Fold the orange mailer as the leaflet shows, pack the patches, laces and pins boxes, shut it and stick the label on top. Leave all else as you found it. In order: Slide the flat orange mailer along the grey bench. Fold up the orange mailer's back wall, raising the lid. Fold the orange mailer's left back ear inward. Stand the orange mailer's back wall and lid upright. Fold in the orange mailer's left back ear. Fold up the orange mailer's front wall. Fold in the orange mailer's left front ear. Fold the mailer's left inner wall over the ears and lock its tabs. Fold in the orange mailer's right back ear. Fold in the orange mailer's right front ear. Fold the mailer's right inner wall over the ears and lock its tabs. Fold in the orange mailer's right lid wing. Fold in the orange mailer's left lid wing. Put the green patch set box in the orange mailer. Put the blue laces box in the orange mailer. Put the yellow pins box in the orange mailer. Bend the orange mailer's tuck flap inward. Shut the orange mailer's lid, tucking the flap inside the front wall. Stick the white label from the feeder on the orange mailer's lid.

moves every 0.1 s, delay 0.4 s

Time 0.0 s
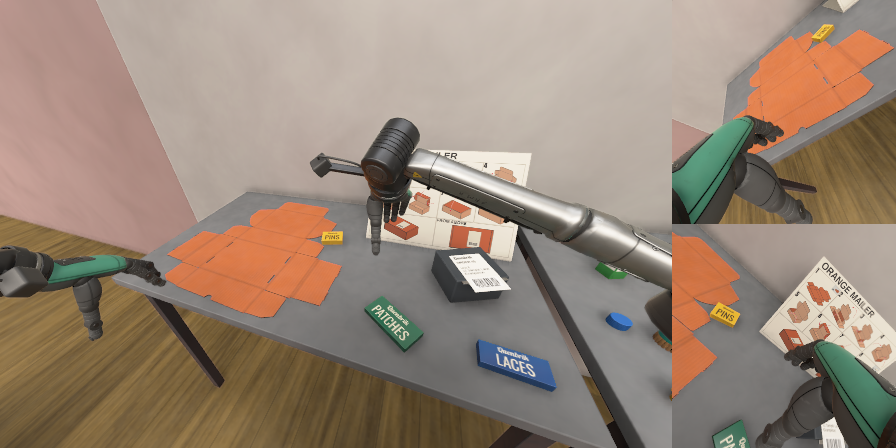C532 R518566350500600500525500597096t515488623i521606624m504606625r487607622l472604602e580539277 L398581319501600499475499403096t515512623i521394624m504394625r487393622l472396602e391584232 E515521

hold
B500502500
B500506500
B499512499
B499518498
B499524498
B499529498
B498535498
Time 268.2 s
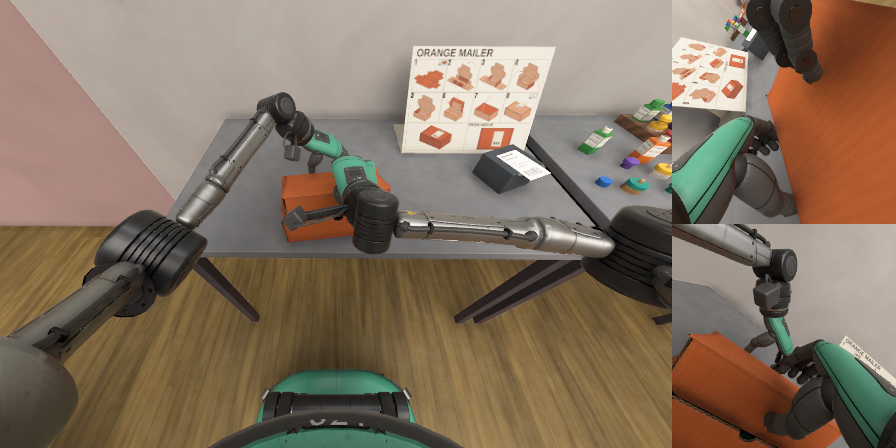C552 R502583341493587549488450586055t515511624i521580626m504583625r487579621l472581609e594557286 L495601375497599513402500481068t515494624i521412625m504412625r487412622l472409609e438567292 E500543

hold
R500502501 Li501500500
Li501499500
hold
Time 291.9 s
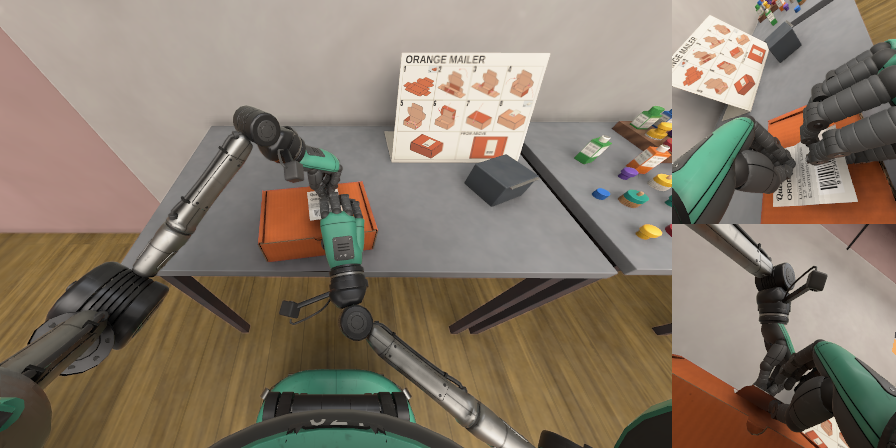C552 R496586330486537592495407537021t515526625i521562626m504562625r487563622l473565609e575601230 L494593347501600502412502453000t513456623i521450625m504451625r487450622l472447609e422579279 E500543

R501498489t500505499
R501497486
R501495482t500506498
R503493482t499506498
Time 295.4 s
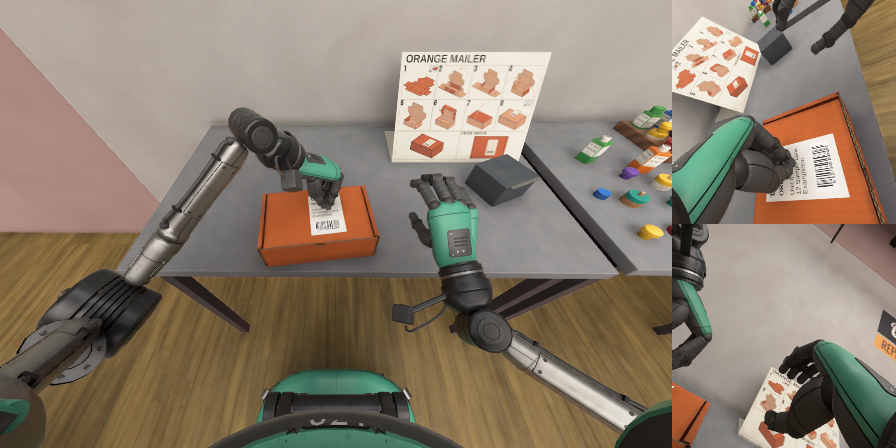C552 R537574325486538592495407537052t515513625i521580626m504580626r487581622l472583609e614574220 L494591339499600500411499454000t514455623i521449626m504451625r487450622l472447609e420580275 E500543

Lt501501499
Li501500500m500499500
Lt502493498i500503499m500500499
Lt502485495i499507498m500502499
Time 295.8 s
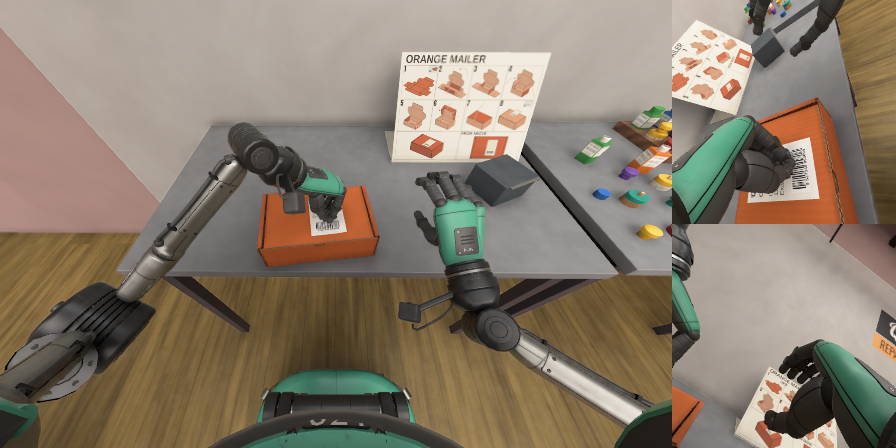C552 R540574326486537592495407537052t515513625i521580626m504580626r487581622l472583609e615573220 L495593331499600500411499454000t513456623i521450625m504450625r487450622l472447609e418583272 E500543

Lt503482493i499508497m500504499
L499509499i499508496
Lm501504498
Lt504484493i498508496
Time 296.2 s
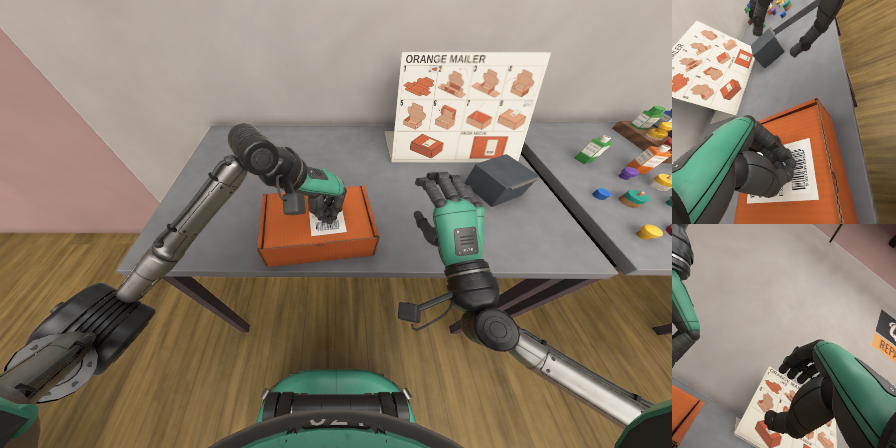C552 R540574326486537592495407537052t515513625i521580626m504580626r487581622l472583609e615573220 L495593331499600500411499454000t514458623i522451625m504451624r487450622l472447609e418583272 E500543

R500500499 Lt504484494
R500499498
hold
hold
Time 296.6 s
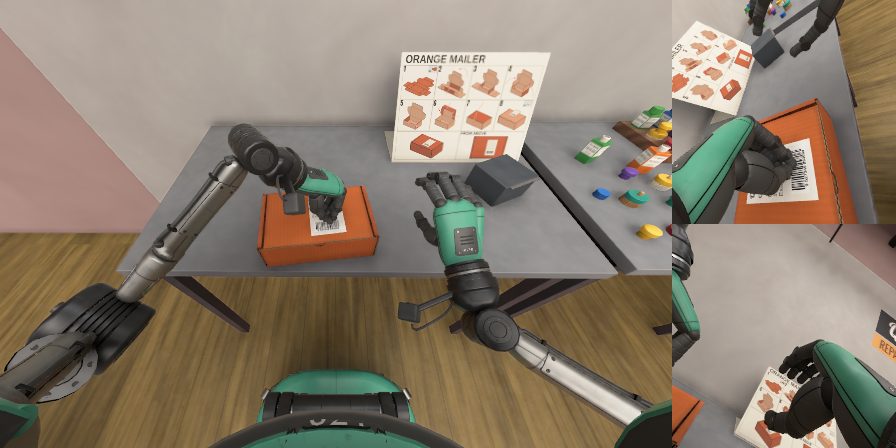C552 R540574326486537592495407537052t515513625i521580626m504580626r487581622l472583609e615573220 L495593331499600500411499454000t513456622i522452624m504451624r487450622l472447609e418583272 E500543

L498507500
L499497500
L498485499r500499500
L494476496t503496498i499501499m500496500r500492501l499493501
L486475490t502517502i500485502m500479503r499480501l498483502
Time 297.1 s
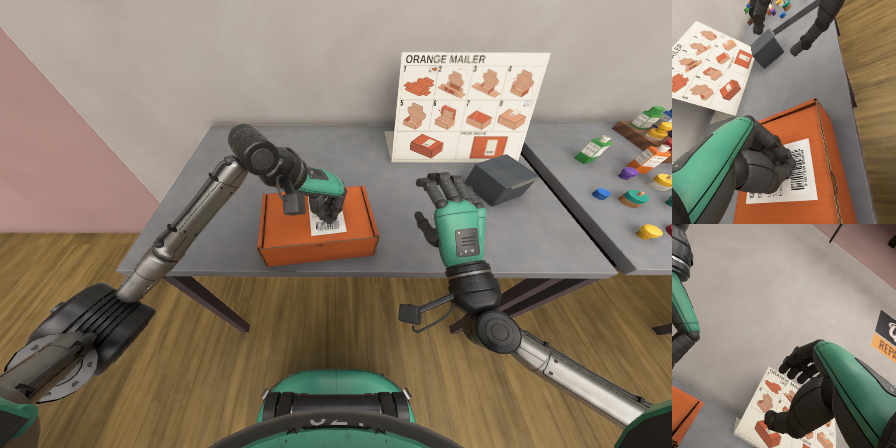C552 R540573325486537592495407537052t515513625i521580626m504580626r487581622l472583609e615572220 L495593330499600500411499454000t513455623i522451625m504451624r487450622l472447609e418583272 E500543

L475481481t502529502i500475501m499472501r500478500l500475500
L465485474t501530502i500476500m500479500r500479499l501482500
L460487471i499484499m500489498r501488499l501490499
L459488470l501494499
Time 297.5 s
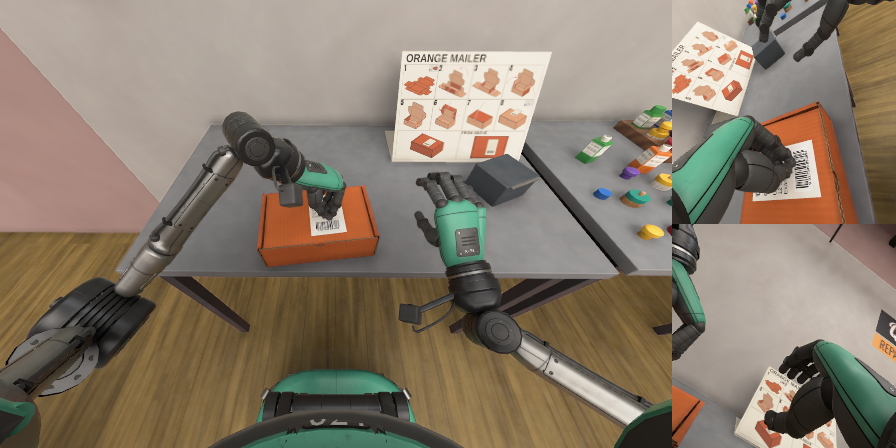C552 R540573325486538592495407537052t515513625i521580626m504580626r487581622l472583609e615572219 L494588329498600499411498454000t514454623i522449625m504449625r487447622l472445609e417581273 E500543

L459488469499500500500e469496468
L459488469e471495465
L459489469e473494462
L461489471e477493463
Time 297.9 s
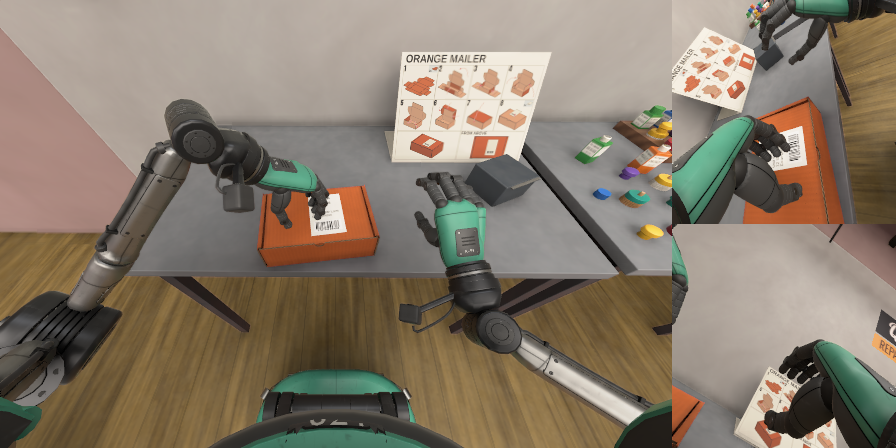C552 R540573325486537592495407537052t515513625i521580626m504580626r487581622l472583609e615572219 L484582321498600500411498454044t515483625i521424626m504423626r487423622l472421610e407580266 E500543

L475493481e486495476
L490497493
hold
hold
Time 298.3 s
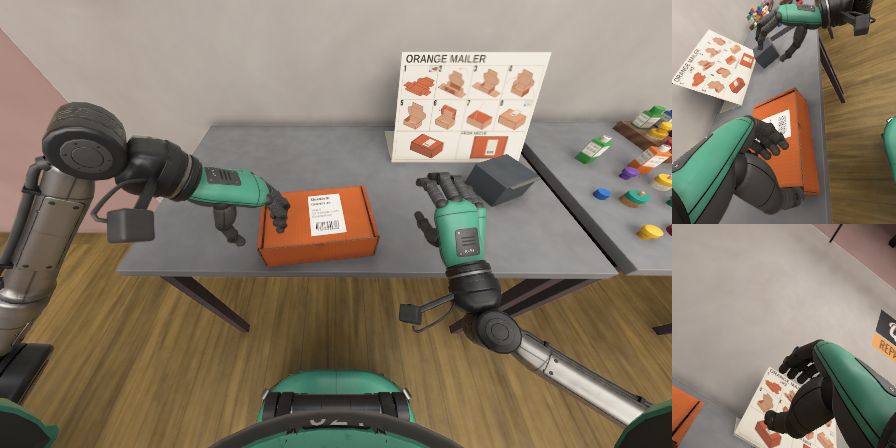C552 R540573325486537592495407537052t515513625i521580626m504580626r487581622l472583609e615572219 L465576307499600500412499453052t515487625i521420626m504420625r488420622l473417609e395578252 E500543

hold
hold
hold
hold
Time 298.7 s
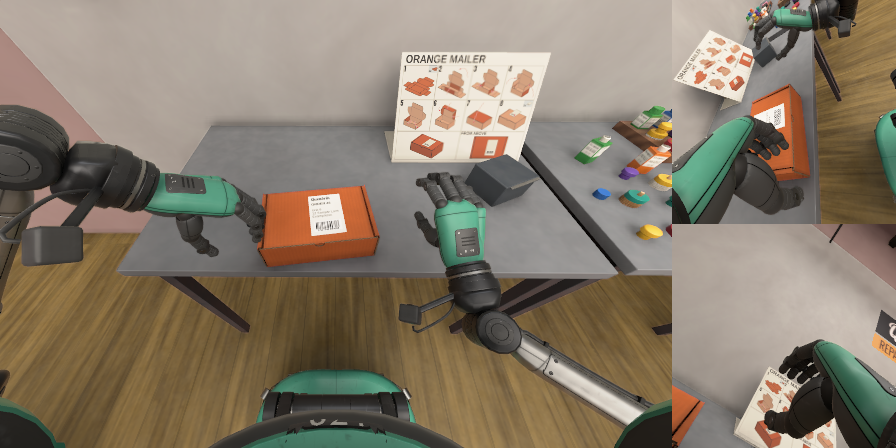C552 R540573325486537592495407537052t515513625i521580626m504580626r487581622l472583609e615572219 L459574302499600499411499453052t515487625i521420626m504420625r488420622l473417609e391577246 E500543

hold
hold
hold
hold
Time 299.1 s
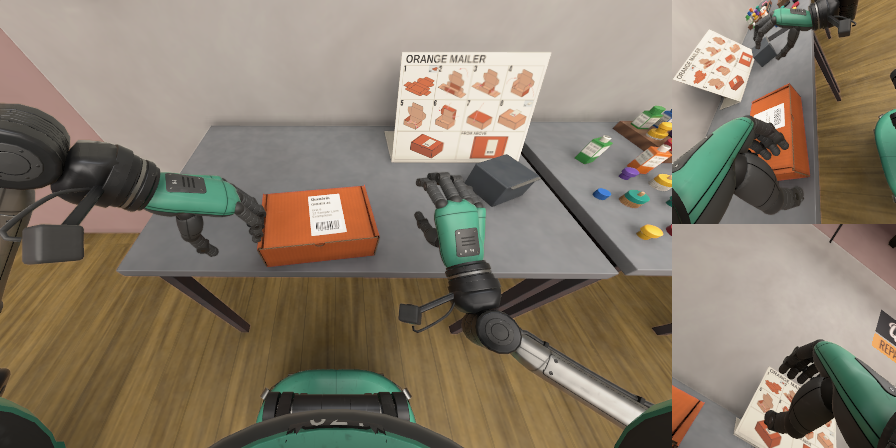C552 R540573325486537592495407537052t515513625i521580626m504580626r487581622l472583609e615572219 L459574302499600499411498454052t515487625i521420626m504420625r488420622l473417609e391577246 E500543

hold
hold
hold
hold
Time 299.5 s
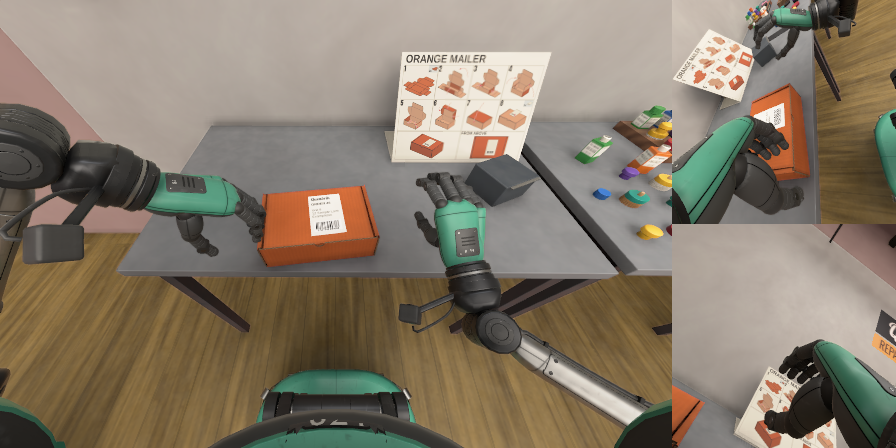C552 R540573325486537592495407537052t515513625i521580626m504580626r487581622l472583609e615572219 L459574302499600499411498454052t515487625i521420626m504420625r488420622l473417609e391577246 E500543

hold
hold
hold
hold
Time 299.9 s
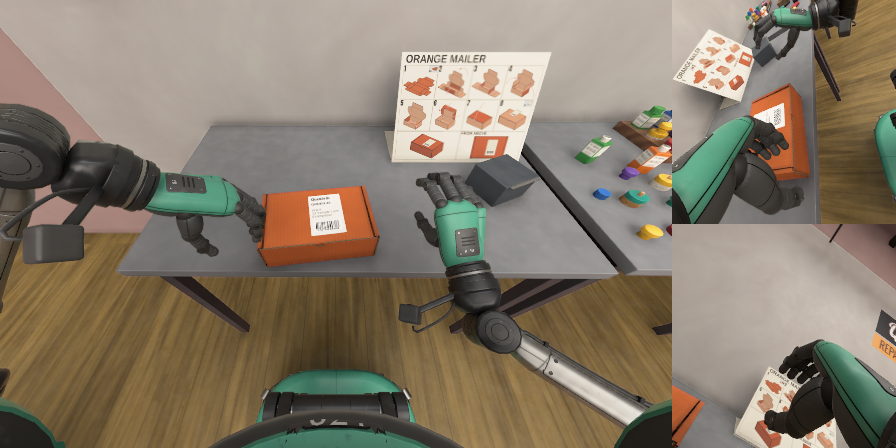C552 R540573325486537592495407537052t515513625i521580626m504580626r487581622l472583609e615572219 L459574302499600499411498454052t515487625i521420626m504420625r488420622l473417609e391577246 E500543

done
